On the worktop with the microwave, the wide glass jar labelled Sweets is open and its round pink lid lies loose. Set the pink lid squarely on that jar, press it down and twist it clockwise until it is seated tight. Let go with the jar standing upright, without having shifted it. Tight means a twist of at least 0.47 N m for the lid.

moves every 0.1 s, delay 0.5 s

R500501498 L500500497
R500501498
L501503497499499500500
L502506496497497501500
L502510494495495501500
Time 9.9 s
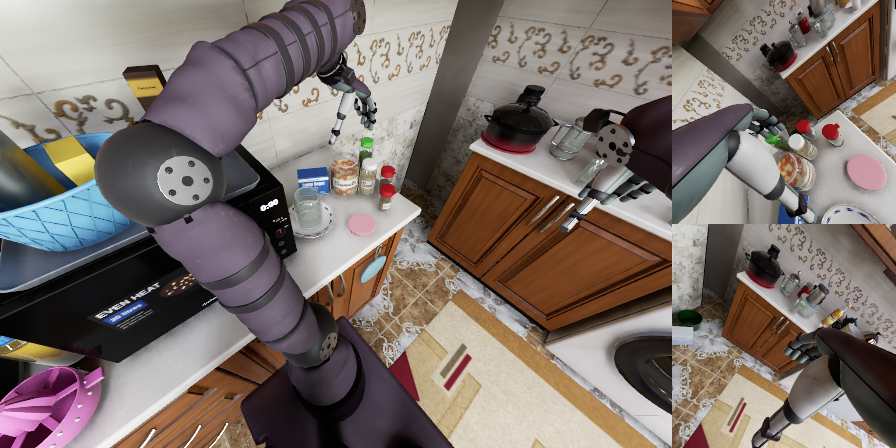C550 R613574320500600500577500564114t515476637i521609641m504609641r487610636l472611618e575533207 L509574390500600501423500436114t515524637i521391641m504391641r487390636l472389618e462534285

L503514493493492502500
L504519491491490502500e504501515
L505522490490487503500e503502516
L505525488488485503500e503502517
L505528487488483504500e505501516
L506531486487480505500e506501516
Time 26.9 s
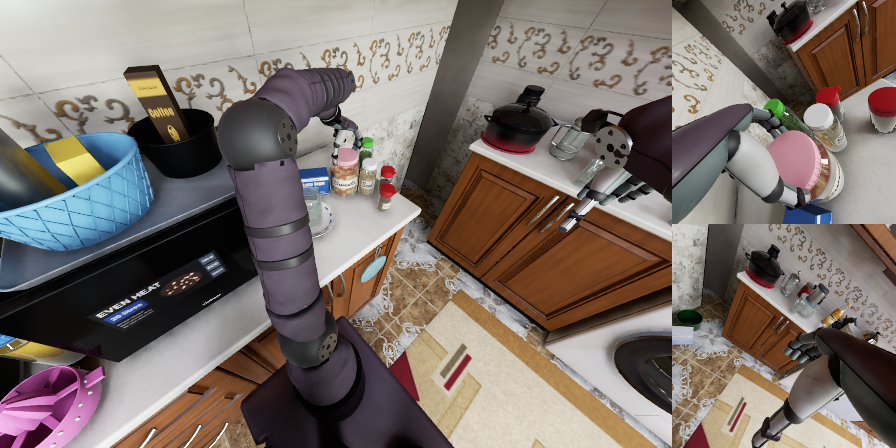C550 R613575320500600500577500564114t515476637i521609641m504609641r487610636l472611618e575532208 L507611420499600500425499434085t517506641i524406641m506405641r491463558l477464552e478538312

L503507497
L501500498500500500500t499459497i498522498m500520497
L502500498t500481500i499510500m500509499
L503499498t500501500i500499500m500499500
L503499498500500499500t500503500i500497500m500498500
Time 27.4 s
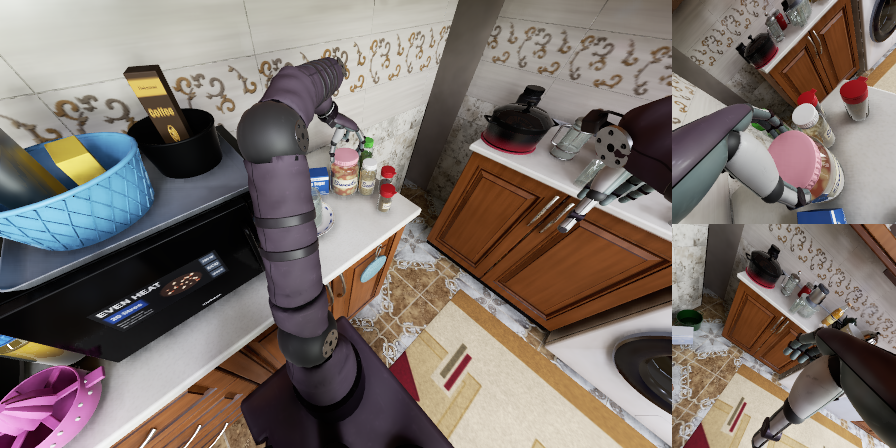C550 R613574320500600500577500564114t515476637i521609641m504609641r487610636l472611618e575532207 L507610420500600500410500456085t517506641i524406641m506405640r491463558l477464552e480541318

Lt500503501i500496500m500496500
L502495497500498499500t500500501
L502489497500494500500t500499501
L502484498501488500500
L502483498501482500500t499501500i500503500m501502500r500503506l501502505
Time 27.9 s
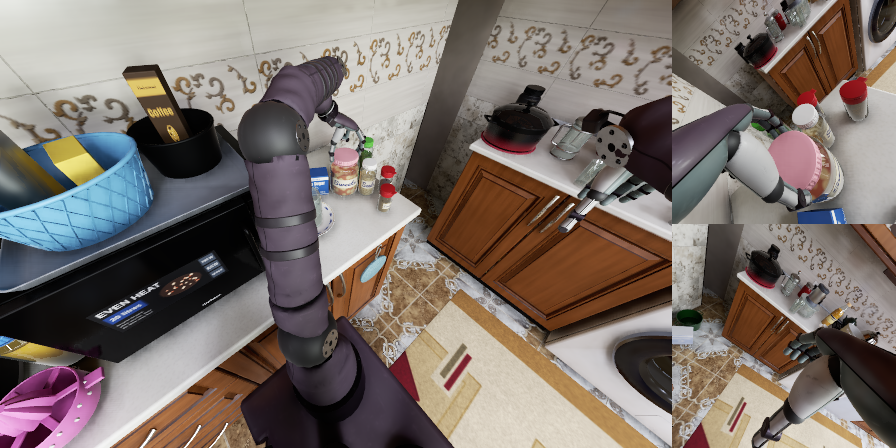C550 R613574320500600500577500564114t515476637i521609641m504609641r487610636l472611618e575532207 L507610420499600500410499456089t517509640i524405641m505404640r491463558l477464552e480541318

L501487497500473500500t498503499i500512500m501512500r500504512l501504511
L500493496499463500500t498504498i500512500
L500498495499457501500t499503499i500512500m500512500r500501506
L501500495500455501500t500497500i499501500m500501500
L502500496500456501500t500498500i500501500m500501500
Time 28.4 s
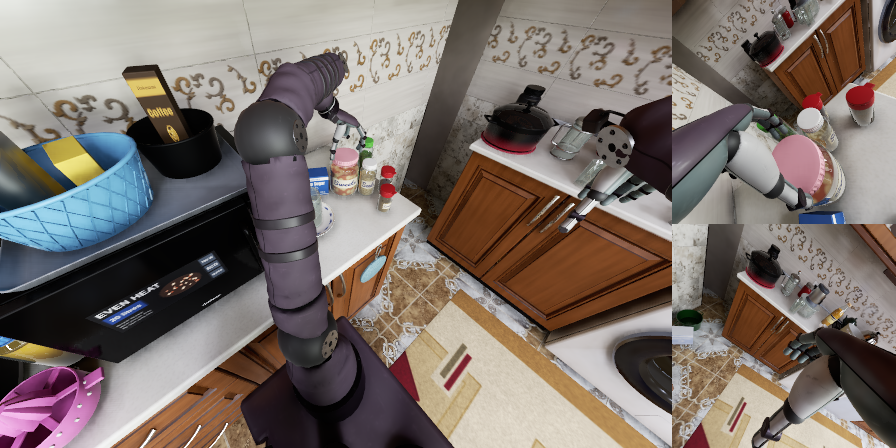C550 R613574320500600500577500564114t515476637i521609641m504609641r487610636l472611618e575532207 L508607420500600500414500449094t517511641i524401641m505401640r491464558l477465552e480541316

L502500497501458501500t500488500i500505500m500505500
L502500497501458501500t500489500i500505500m500505500
L502501498501457501500t500489500i500504500m500505500
L501501498501453500500i500503499m500503499
L501501498501449500500t500481500i499512498m500512497r500500497l500499498
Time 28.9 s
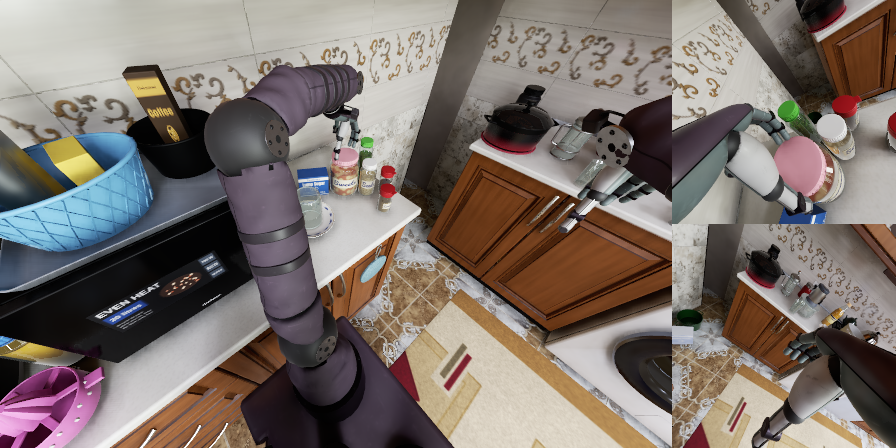C550 R613574320500600500577500564114t515476637i521609641m504609641r487610636l472611618e575532207 L508604420500600498452499412083t515512640i524415641m506414641r491468570l478468562e475537307

L501501498501445501500t500498499i500500501m500501500r501500500l500500501
L501501497500445501500t500496499i500500501m500501500l500500501
L502503498500453502500t500506500i500494501m500494502r500500502
L501506498499464503500t500503500
L501509497498475503500
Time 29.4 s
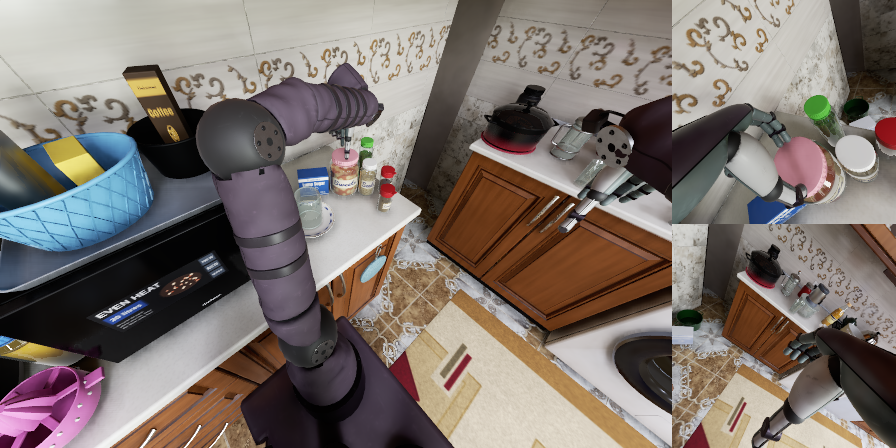C550 R613574320500600500577500564114t515476637i521609641m504609641r487610636l472611618e575532207 L508604421501600499505499400064t515499640i524421640m506420640r491468570l478468562e474536305

L501510497499484502500
L501508497499491501500
hold
hold
hold
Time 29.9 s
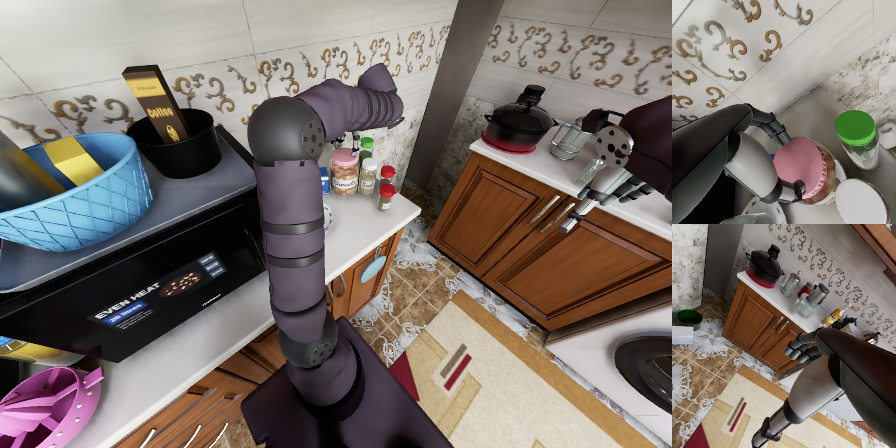C550 R613575320500600500577500564114t515476637i521609641m504609641r487610636l472611618e575532207 L508605421499600499571500429059t515495640i523421641m506421641r491468570l478468563e486538312

hold
L500506497
L500509497500501500500
L499512497499507500500i500499500
L499515497499515500500
L500518497498525500500
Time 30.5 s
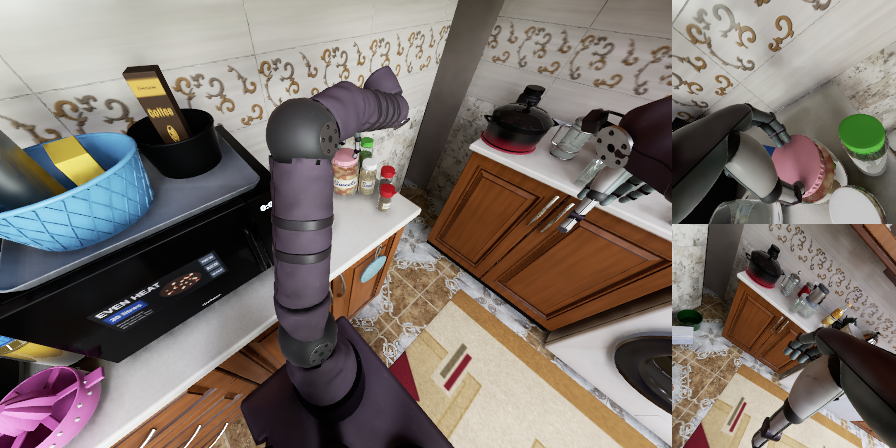C550 R612575320500600500577500564114t515476637i521609641m504609641r487610636l472611618e575532207 L508607421498600499578501437060t514496639i524421640m506420641r491468570l478468563e491539315

L500520497498533500500i501499501
L500521497498537500500
L501522496499539500500t499499501
L501523496498540501500
L501523496498541501500m500498501
L501524495498541501500i502498502
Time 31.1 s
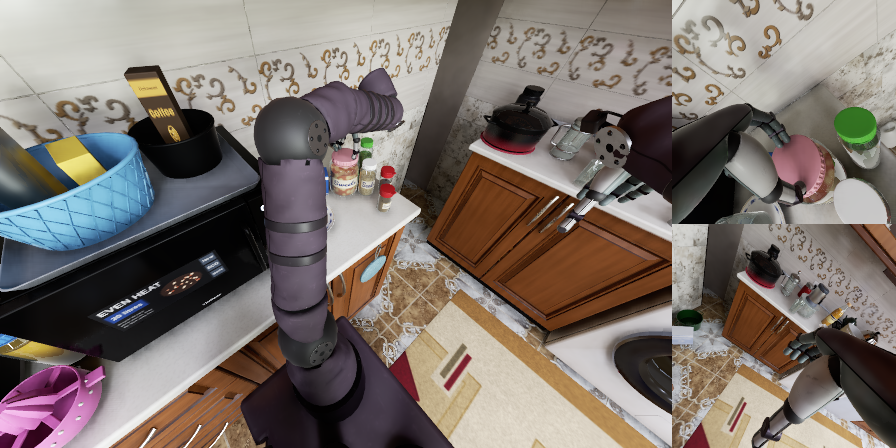C549 R612575321500600500577500564114t515476637i521609641m504609641r487610636l472611618e575533208 L508607422499600499566500425060t516496639i523421640m506421640r491468570l478468563e488538314

L501524494498541501500t499498500i502497502m500497501
L501524494498540501500t499497500
L501524495498539501500i502497502
L501524495498535501500i501497503m500497502
L502524496498530501500i501496503
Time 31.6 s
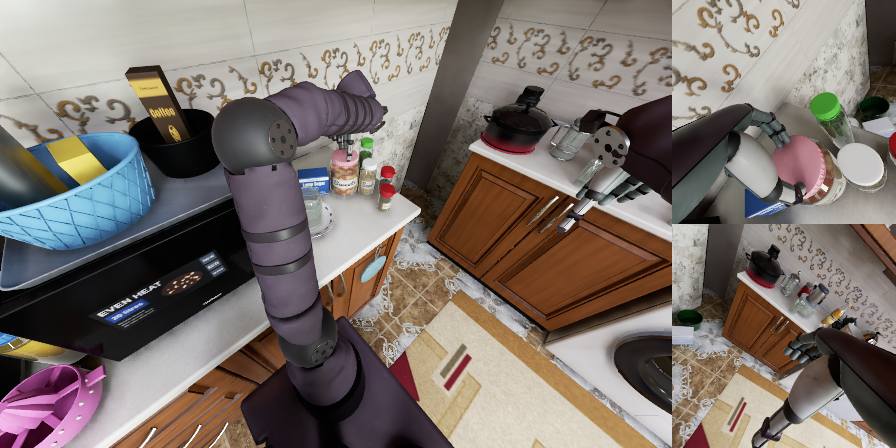C549 R612575321500600500577500564114t515476637i521609641m504609641r487610636l472611618e575533208 L508607422500600499517499401060t515497640i523422639m506422640r491468570l478468563e478536308

L502524496498525501500
L502525496498521502500m500496502
L502525496498519502500t498497500
L502525496498519502500t498496500i501495502
L502525496498519502500
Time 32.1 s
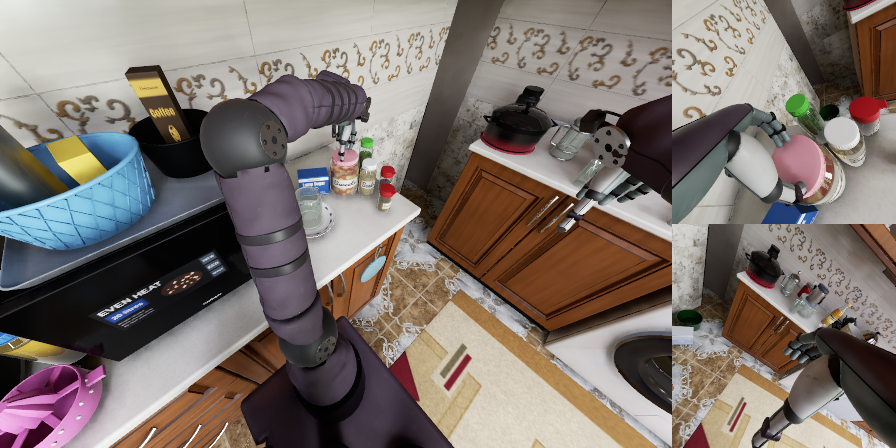C549 R612575321500600500577500564114t515476637i521609641m504609641r487610636l472611618e575533209 L508607422500600499465499406060t516496640i524422640m507421640r491468570l478468563e475536307

L502525497498519502500t497496500i501494502m500495501
L502525497498518502500
L502525497498518502500
L502524497498519502500t496496500i501494502
L502524497498519502500m500496502
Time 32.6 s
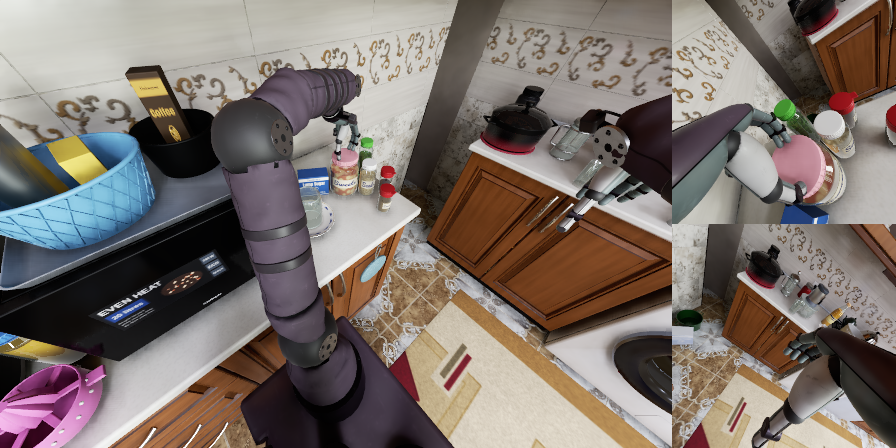C549 R612574321500600500577500564114t515476637i521609641m504609641r487610636l472611618e575533209 L508607422500600500440500420060t516496640i524422640m507421640r491468570l478468563e476537310

L503524497498516502500t494496500
L503525497498512502500
L503525497498509502500t492496500
L503524497498508502500
R501502500 L502502499500500500500t491496500
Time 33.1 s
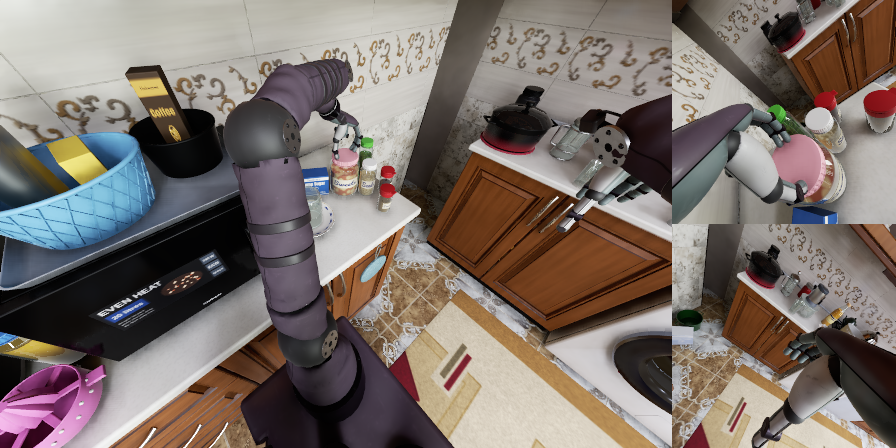C549 R612574321500600500577500564114t515476637i521609641m504609641r487610636l472611618e575533209 L507607422500600500423500437060t518496640i523421640m506420640r491468570l478468563e478539314

Lt490496500
Li502495502
hold
Lm500499500
Lt501501500i500496500
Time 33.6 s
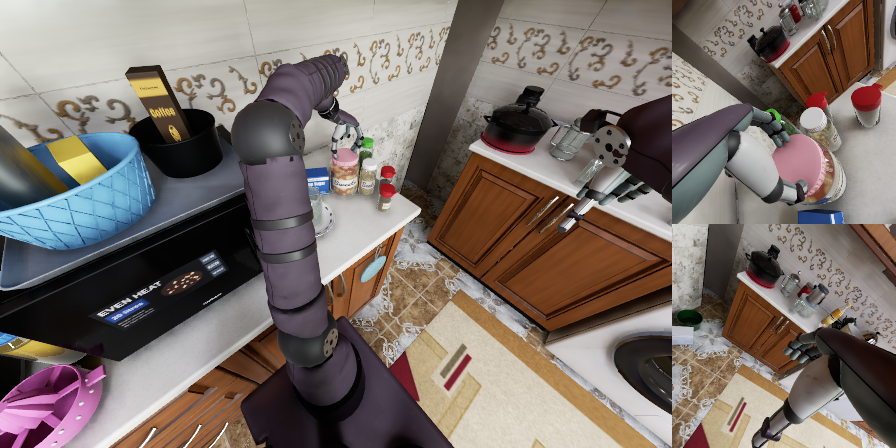C549 R612574321500600500577500564114t515476637i521609641m504609641r487610636l472611618e575533208 L508607422500600500415500447060t518496640i523421641m506420641r491468570l478468563e479541317

L501506498500500501500t504502500
L501508498t506503500i500496499m500501499
L501511498500503501500m500502499
L501514497500507501500t505502500i500497500
L501516497500512501500t505502500i499498500
L501519497500514501500t504503501m500501500
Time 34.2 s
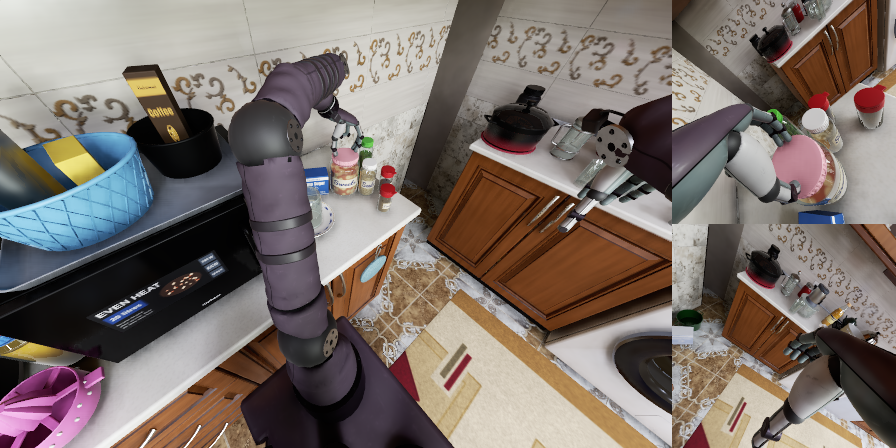C550 R612574320500600500577500564114t515476637i521609641m504609641r487610636l472611618e575532207 L508607421501600500417501445058t509492640i525420642m506418642r491468570l478468563e478540315

L501521496499515500500t502502501
L501523496499515500500t500495500i501503500m500503499r500500498l500500499
L501524496499512500500t498487500i501508500m500506499r500500496l500500497
Lt498483499i500510499m500508498
Lt497485500r500500496l500499497
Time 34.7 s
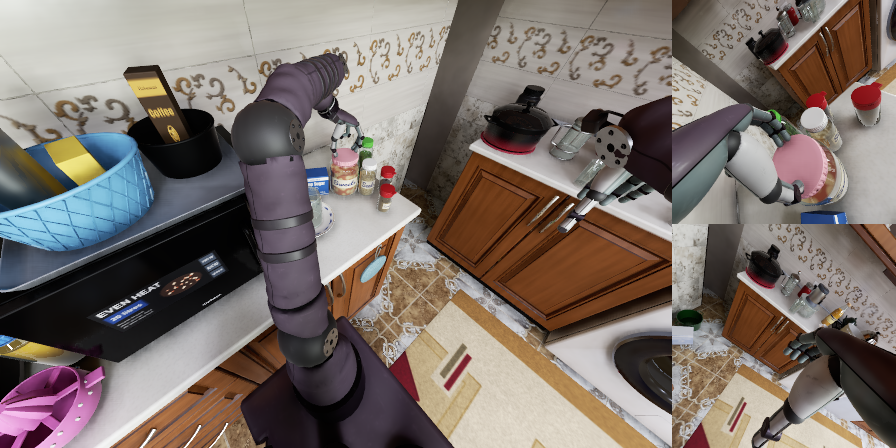C550 R612574320500600500577500564114t515476637i521609641m504609641r487610636l472611618e575532207 L508607422500600501414501450060t514494639i524418640m506420640r491468570l478468563e479541317

Lt497489500i501508500m500501500r500499496l500499497
Lt497494501i501505501m500497501l500499497
Lt496497501i501503501m500495502r500499497l500499497
Lt496499501r500499497l500499497
Lt496500501i500501501m500497501r500499498
